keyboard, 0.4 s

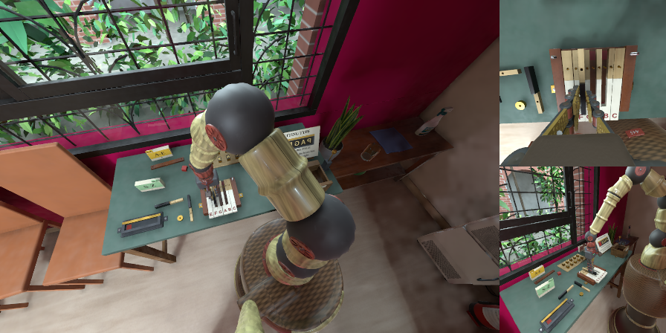R -177 825 367, 1 100 -3, 97 0 26, 12. Base. Camera 905, 0 84 54, 100 0 0

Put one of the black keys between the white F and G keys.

> f9 s1 x4
